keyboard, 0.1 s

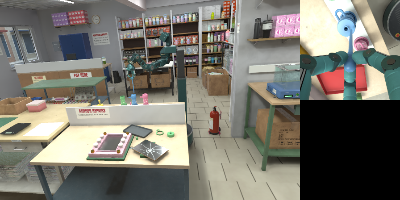R -247 484 2065, -1 100 -2, 93 2 38, 9, tips 0 -12 150, 11 6 150, -13 7 150. Base. Camera 827, -3 35 94, 100 9 0

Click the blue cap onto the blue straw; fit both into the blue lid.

> a2 s3 z28
